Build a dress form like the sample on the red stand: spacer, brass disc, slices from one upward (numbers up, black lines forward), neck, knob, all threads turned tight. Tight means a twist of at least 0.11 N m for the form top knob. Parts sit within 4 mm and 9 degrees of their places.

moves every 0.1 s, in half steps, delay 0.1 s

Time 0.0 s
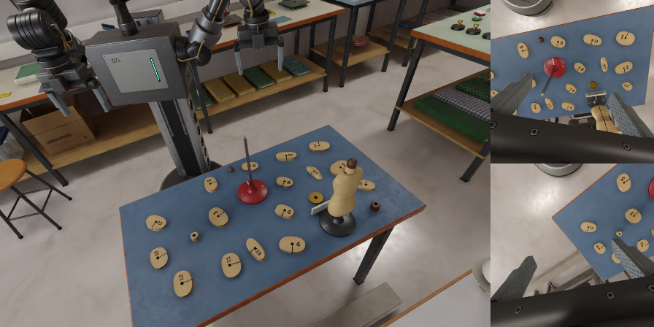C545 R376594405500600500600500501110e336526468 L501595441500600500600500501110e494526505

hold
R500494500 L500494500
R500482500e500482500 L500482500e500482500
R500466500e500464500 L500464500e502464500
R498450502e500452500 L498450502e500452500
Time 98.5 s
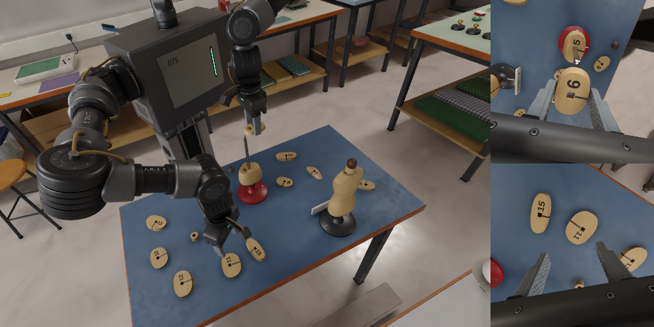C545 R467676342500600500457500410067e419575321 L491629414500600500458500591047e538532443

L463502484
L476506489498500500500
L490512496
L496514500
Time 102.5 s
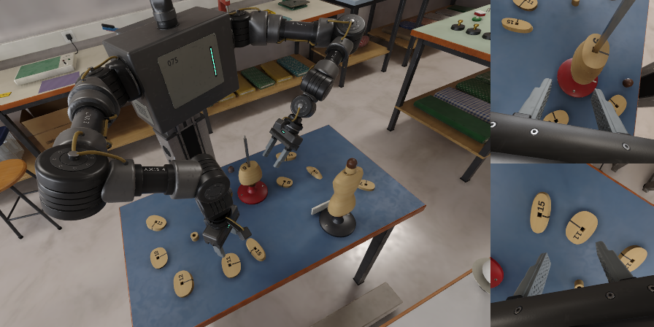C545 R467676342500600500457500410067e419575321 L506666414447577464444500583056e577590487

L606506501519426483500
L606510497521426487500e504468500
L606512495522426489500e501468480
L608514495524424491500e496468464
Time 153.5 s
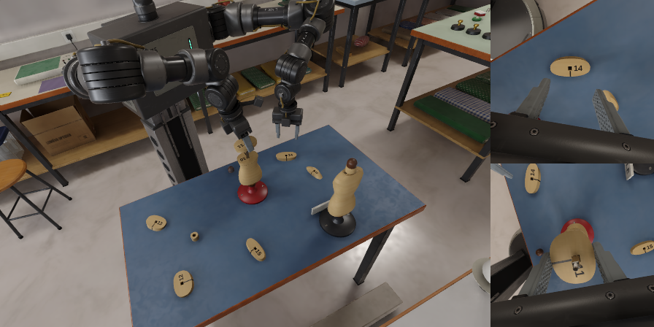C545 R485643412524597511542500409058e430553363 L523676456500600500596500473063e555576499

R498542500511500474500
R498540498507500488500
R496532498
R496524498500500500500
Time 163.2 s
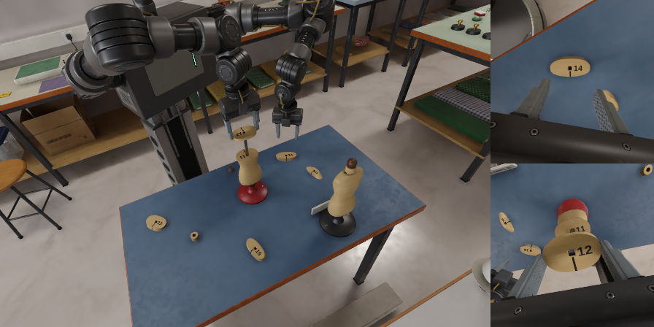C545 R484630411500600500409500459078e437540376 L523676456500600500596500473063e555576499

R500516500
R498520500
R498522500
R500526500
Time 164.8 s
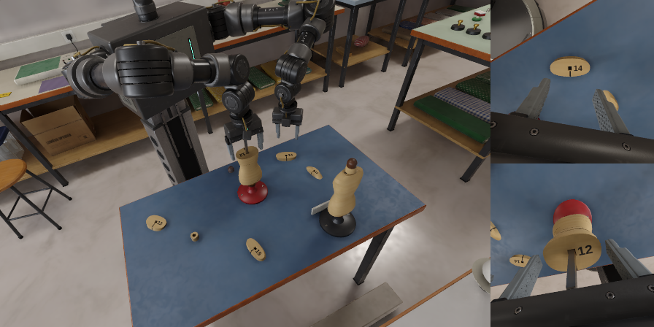C545 R484651411500600500409500459093e443556374 L523676456500600500596500473063e555576499

hold
R500488498e498484504
R498474494
R491456478
R478448455500498500500
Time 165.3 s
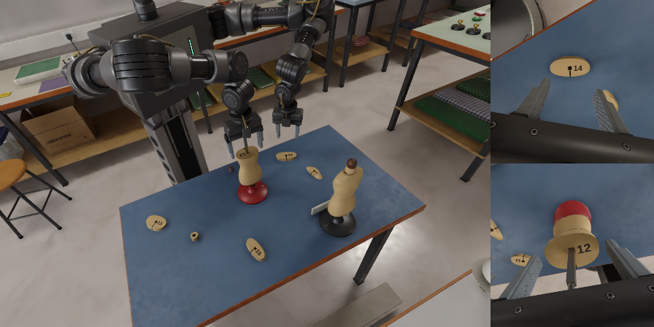C545 R484648411500600500409500459093e442553374 L523676456500600500596500473063e555576499

R459464422500490500500
R440490399500476500503
R426518395500450500500
R418536402500428502500e417508432
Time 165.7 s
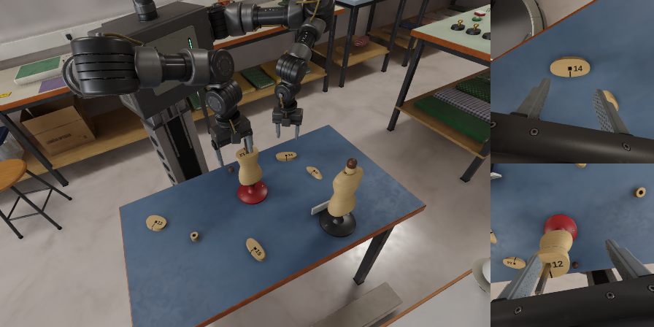C545 R474643394501600500414501448093e430548364 L523676457500600500596500473063e555576499

R412548414500418502500e420514441
R407552426500416500500e418520444
R401558438500414500500
R394560449500416500500
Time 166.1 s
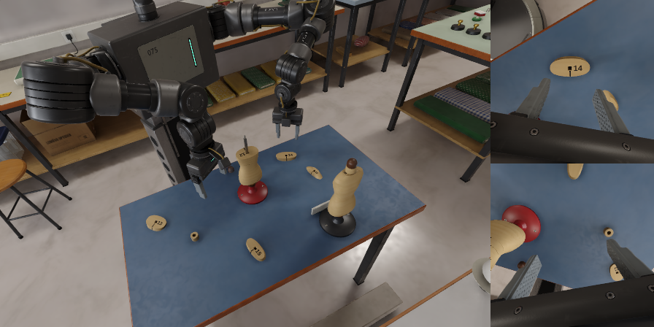C545 R456653378500600500457500410096e413551351 L523676457500600500596500473063e555576499

R390560461500416500500e408554450
R385562473500414500500e400568452
R383562485500414500500e394580457
R382560497498416500500e401572470
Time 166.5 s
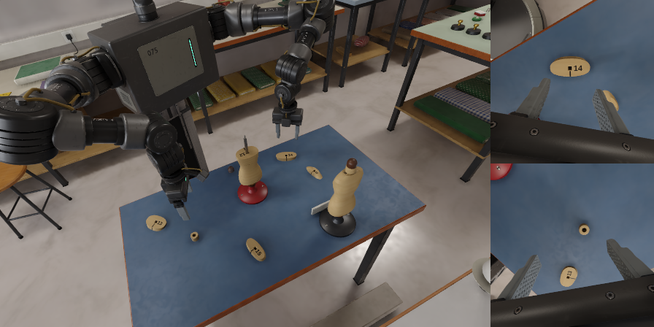C545 R433665371500600501515501401096e394561341 L523676456500600500596500473063e555576499

R381560511498416500500e399578478
R385558521500416500500e405578486
R387562531500414502500e412576496
R396562536500418500500e422568505
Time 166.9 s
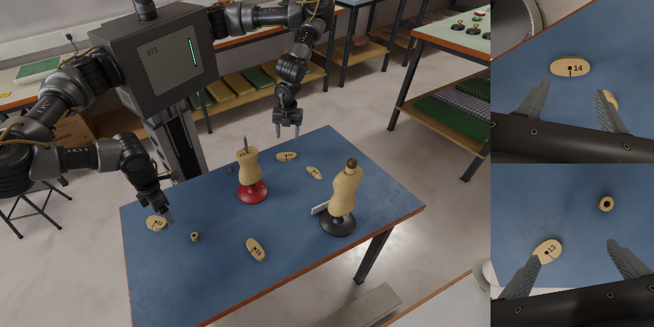C545 R409677373500600500568500427096e373577337 L523676456500600500596500473063e555576499

R416558534500436500500e432570509
R443552528500460500500e448562510
R467542519500480500500e472544509
R486530509e486526505
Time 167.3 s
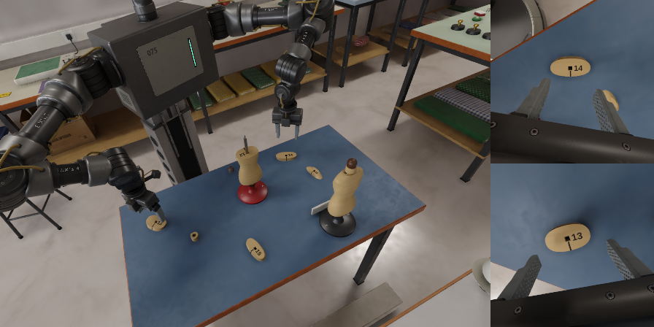C545 R394689380500600500591500459096e359591338 L523676456500600500596500473063e555576499

R496514502e496512504
Re500504502
R500500500
hold
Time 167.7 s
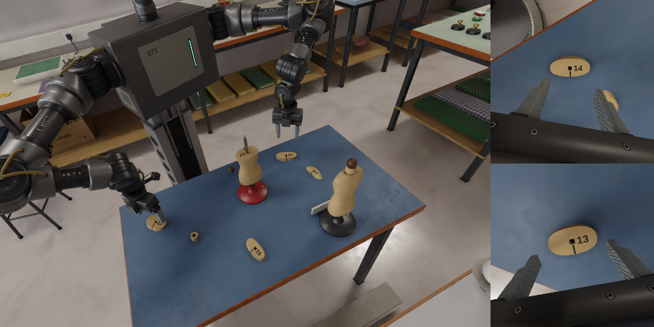C545 R393692381500600500592500460096e357594339 L523676456500600500596500473063e555576499

hold
R502518500
R502536500
R502546500
R500542500
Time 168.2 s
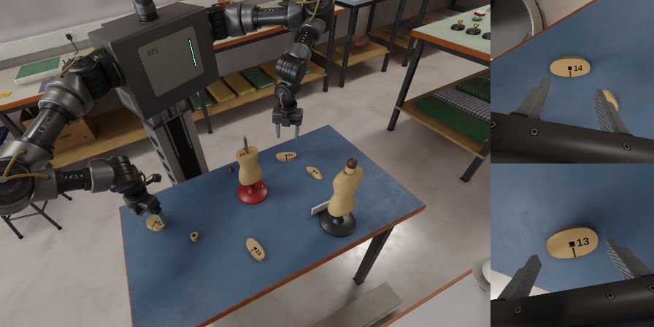C545 R393696381500600500592500460096e357597339 L523676456500600500596500473063e555576499

R500534500
R500524502
hold
hold
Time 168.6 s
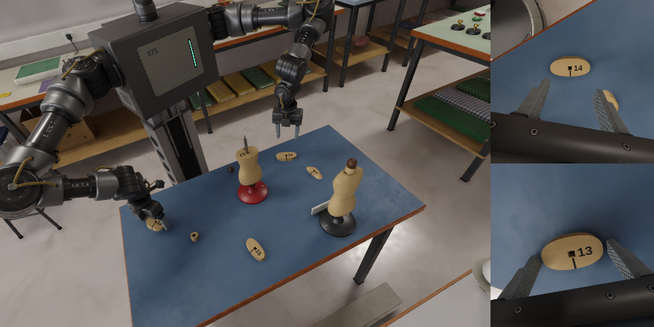C545 R393703381500600500592500460096e357602340 L523676456500600500596500473063e555576499

hold
R500500500500500500483
hold
hold
R500500500
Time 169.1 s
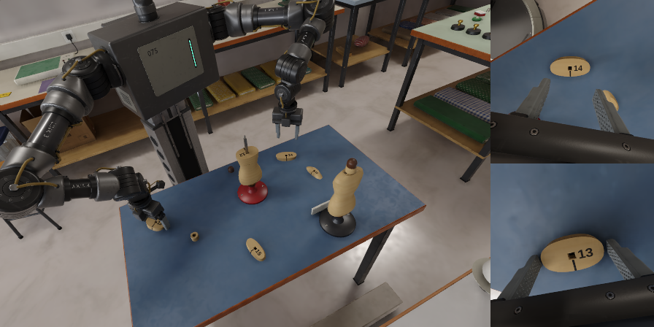C545 R393703381500600500592500460094e357602340 L523676456500600500596500473063e555576499

hold
hold
R500498500
R500488498
R504472496500502500500
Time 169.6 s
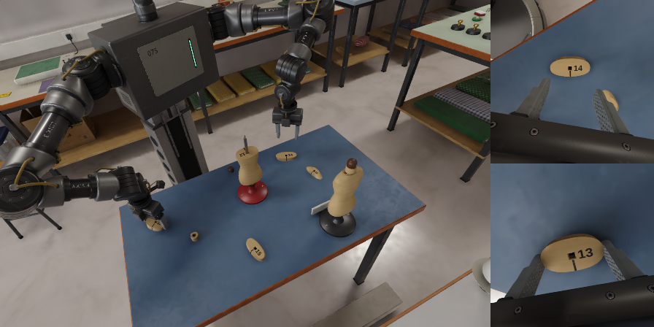C545 R393703381500600500592500460083e357602340 L523676456500600500596500473063e555576499

R516450489500510500500
R529430481500520500500
R549414468500538502500
R570404459500556502500e551416486
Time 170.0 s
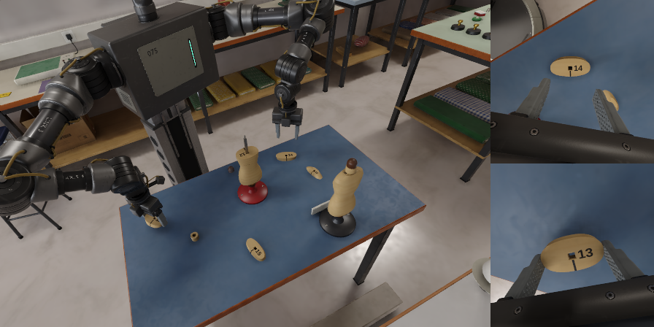C545 R396694378501600500589500454083e358596339 L523676456500600500596500473063e555576499

R584402458500566502500
R590404464500566500500
R593404474500568500500
R595406482500566500500
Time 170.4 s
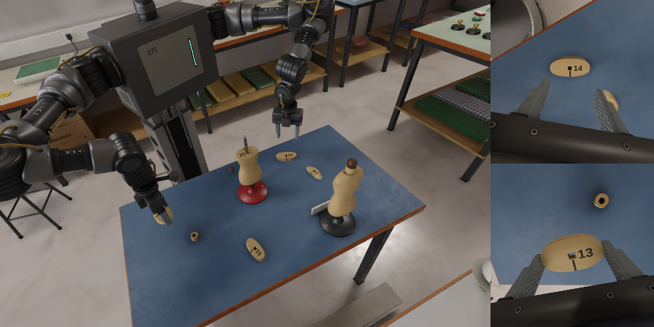C545 R414672369500600500557500418083e369579337 L523676456500600500596500473063e555576499

R596406496500566500500e579408515
R598402508500568500500e585400526
R595404522500566500500e581412531
R593406534500568500500e578414539
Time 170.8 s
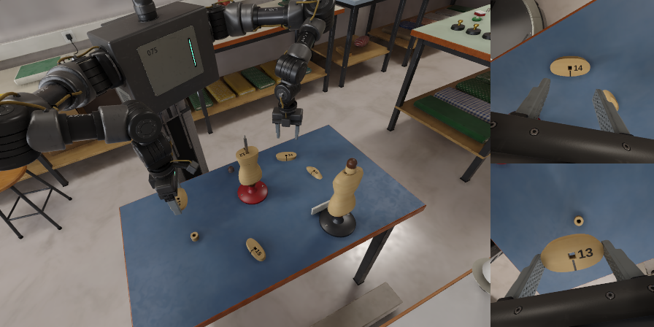C545 R431655368500600500519500402083e384562339 L523676456500600500596500473063e555576499

R588410546500566500500e580412549
R584414556500566500500e578422553
R581420570500566500500e578440555
R583424580500568500500e580450559
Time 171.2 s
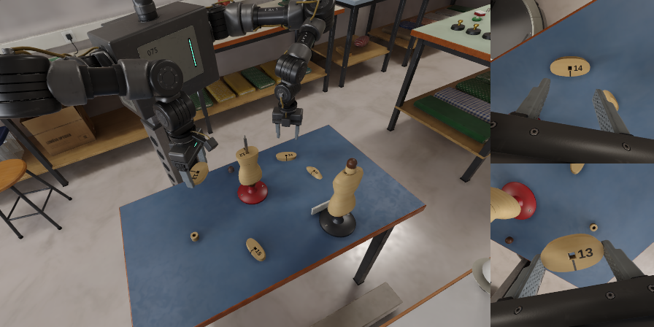C545 R452634378500600500466500406083e400544349 L523676456500600500596500473063e555576499

R582436590502568500500e581452570
R582450596502568500500e581450580
R580474598500566500500e587470580
R580498594500564500500e591498574
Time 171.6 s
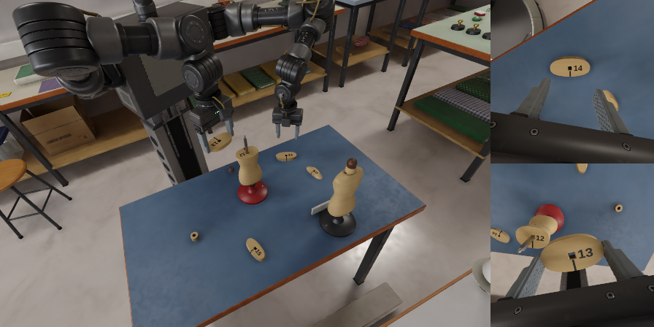C545 R469622396500600500427500432083e417534362 L523676456500600500596500473063e555576499

R569524575500550498500
R556538548500532498500
R537536526
R520524511
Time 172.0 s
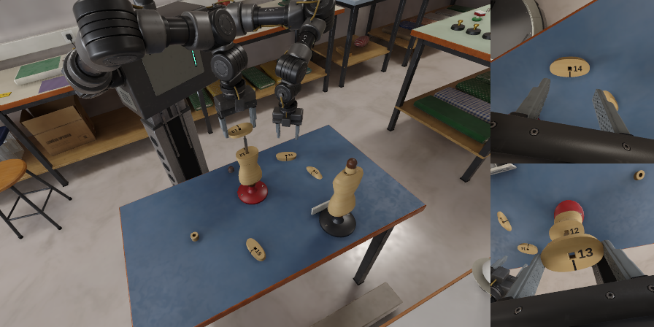C545 R482627410500600500409500458083e434536375 L523676457500600500596500473063e555576499

R508512504500502498500
hold
R500500500500500500500
hold
hold
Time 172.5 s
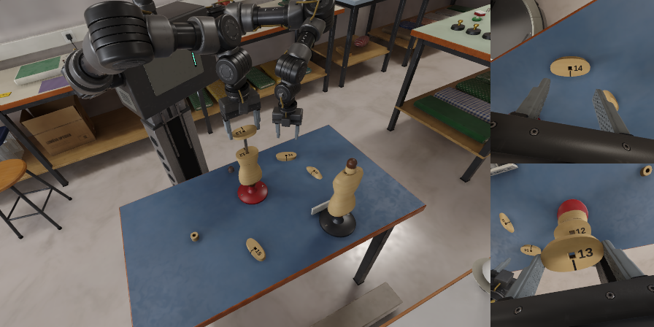C545 R484629411500600500409500459083e437539376 L523676456500600500596500473063e555576499

R498506498
R498512500
R500518500
R500518500
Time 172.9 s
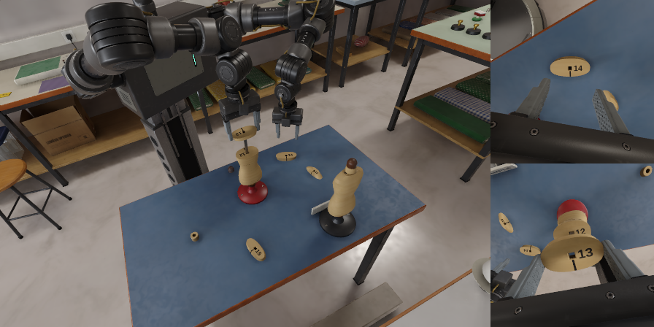C545 R484630411500600500409500458083e437540376 L523676456500600500596500473063e555576499

R500518500
R498518500
R498522500
R500526500
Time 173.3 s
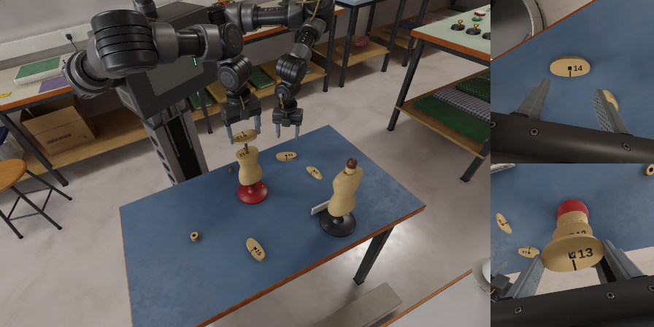C545 R484634411500600500409500458083e438543376 L523676456500600500596500473063e555576499

R500532500
R500538500
R500544500
R500544500
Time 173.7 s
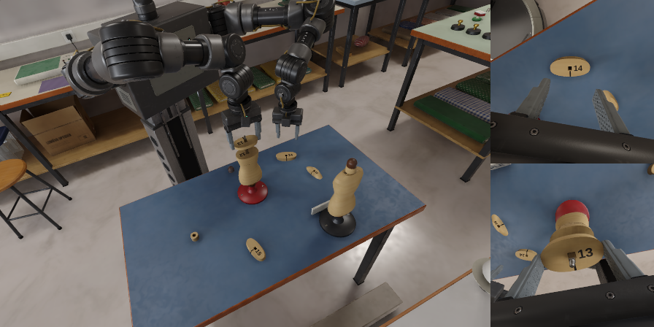C545 R484641411500600500409500458083e440547375 L523676456500600500596500473063e555576499

R500534500
R500522500
R500514500
R500512500500500500515
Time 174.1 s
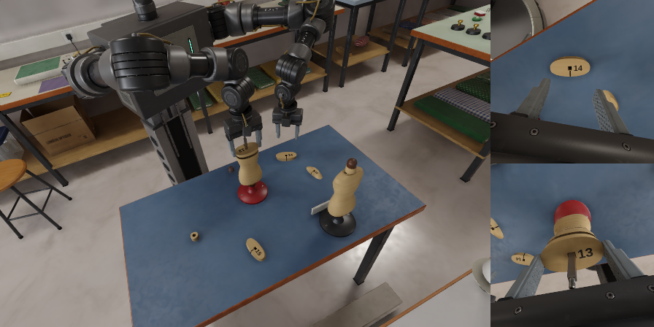C545 R484648411500600500409500458083e442553374 L523676456500600500596500473063e555576499

R500508500
hold
hold
hold
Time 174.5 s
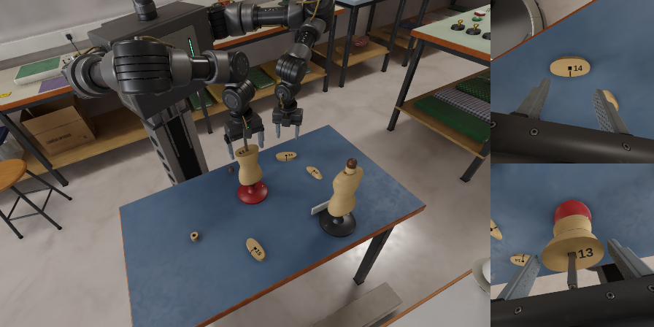C545 R484650411500600500409500458098e442554374 L523676456500600500596500473063e555576499

hold
R498488500e496486502 L498508500500494500539
R498478494e490478500 L498520500500486500500
R493468474e477474485 L496538502500476500500
R486468447e463476468 L496554502500468500500
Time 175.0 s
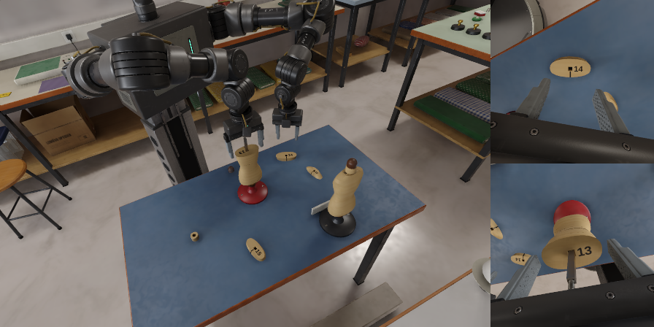C545 R484647410500600500409500458098e442552374 L523678456500600500597500478064e555577498

R477490419e452490452 L496558500500470500500
R472518399500498500500e450512444 L496554500500480500500
R469540391500494500500e448522442 L496540500500490500500
R471550393500492500500 L498526500
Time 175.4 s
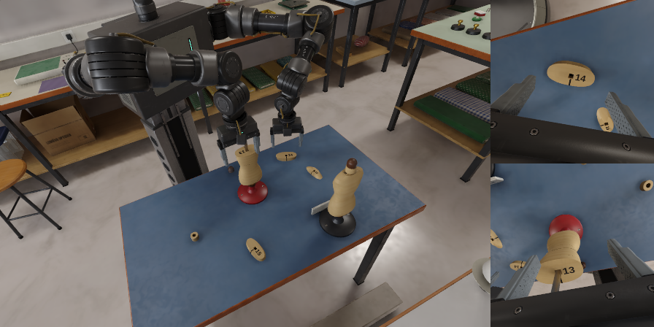C545 R480645396500600500409500458098e433550366 L522688457500600500600500496102e554586497

R470556397500492500500 L500512500
R472558401500492500500
R472560401500494500500
R474562401498494500500
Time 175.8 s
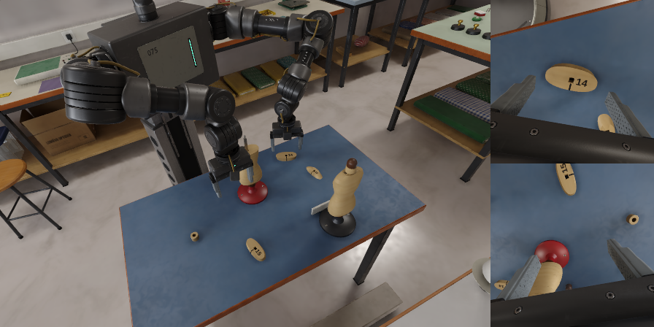C545 R475655377500600500412500453098e423557356 L522692457500600500600500498102e554589497

R474562403498492500500
R474560407498492498500
R477552421500492498500e473548477
R483542439500492500500e481542483
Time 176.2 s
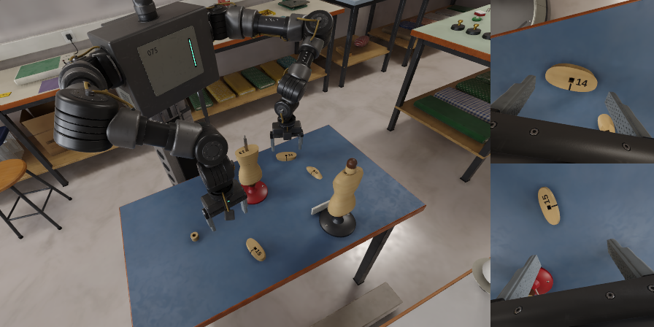C545 R468669355500600500415500448098e416566349 L522692457500600500600500498102e554589497

R488528459
R493516476498496500500
R499506488
hold
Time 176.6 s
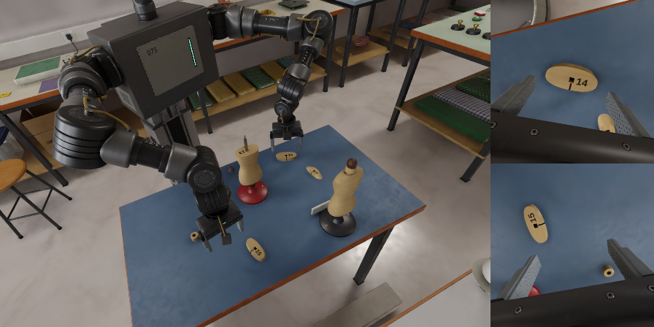C545 R465676345500600501417500444098e414572347 L522692457500600500600500498102e554589497

hold
hold
L498518500
L498536500
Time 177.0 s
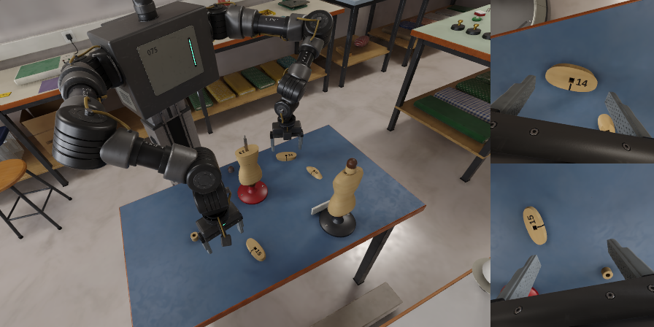C545 R465676345500600500417500444098e414572347 L522692457500600500600500498102e554589497

L498546500
L500544498
L500534500
L500524500
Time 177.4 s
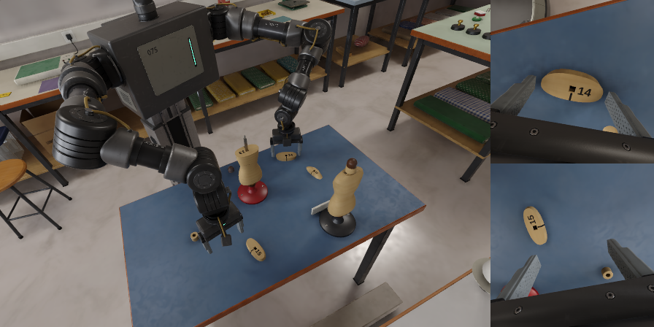C545 R465676345500600500417500444098e414572347 L522701456500600500600500498102e553595496

hold
hold
L500500500
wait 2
L500500500500500500484
hold
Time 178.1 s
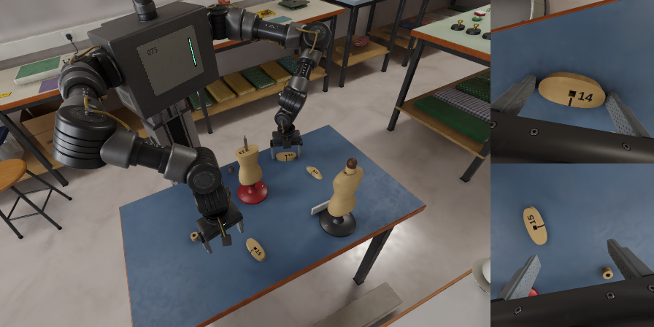C545 R465676345500600500417500444098e414572347 L522703456500600500600500498102e552597496

hold
hold
hold
hold
L500494500500500500496
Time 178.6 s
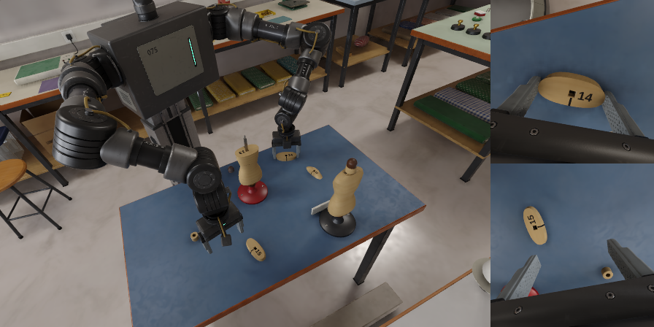C545 R465676345500600500417500444098e414572347 L522703456500600500600500498089e552597496

L500486500
L498468500500506500500e504474498
L498450498500516500500e506456496
L496428496500534500500e506442496
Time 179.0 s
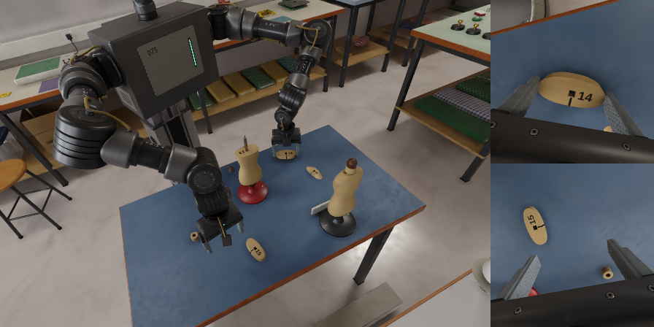C545 R465676345500600500417500444098e414572347 L522699456500600500600500495089e553595496

L492412492500556500500e504430494
L489404487500572500500e499420486
L487402483502578500500
L483404479502578500500
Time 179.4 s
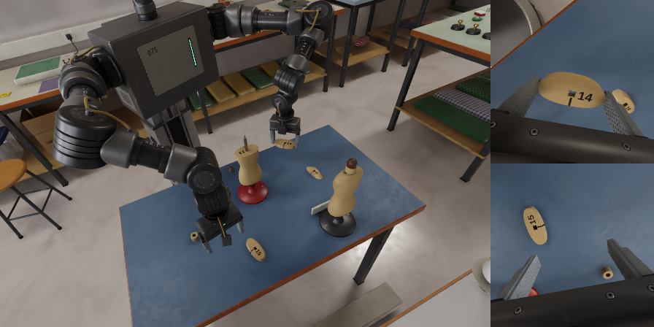C545 R465676345500600500417500444098e414572347 L520681454500600499590500456089e554581494

L479402473500580500500
L475408469500578500500
L471408465500578500500e473424469
L470414461502576500500e469422467
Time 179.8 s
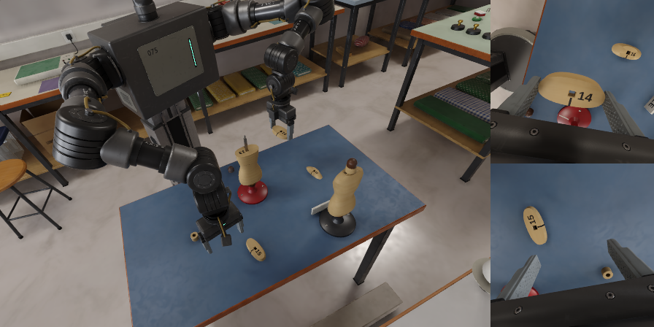C545 R465676345500600500417500444098e414572347 L516662449500600500552500415089e551565491

L466414456500578500500
L462420452500578500500
L460422450500578500500
L456426446500578500500
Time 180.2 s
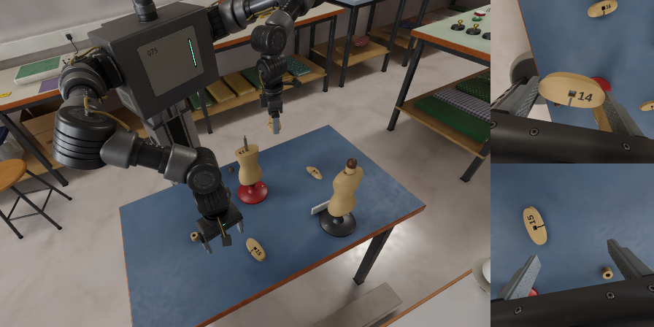C545 R465676345500600500417500444098e414572347 L508645440500600500499500400089e544551484

L454430444500578500500
L451436438500578500500e446446456
R498500500 L449444434500576500500e440452451
L445454432500578500500e438462447
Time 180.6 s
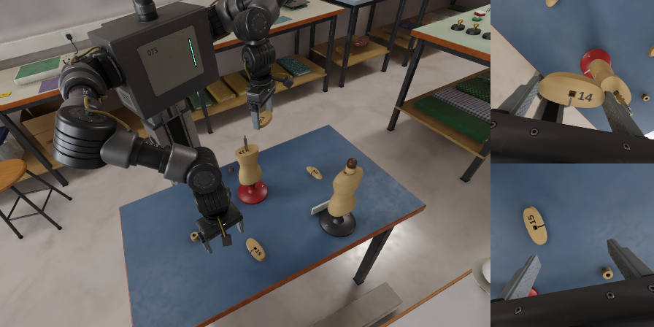C545 R465676345500600500417500444098e414572347 L499631428500600500447500415089e534539476

L443468427500578502500e436474445
L447488434500568502500
L458510446500546500500
L472520463498526500500
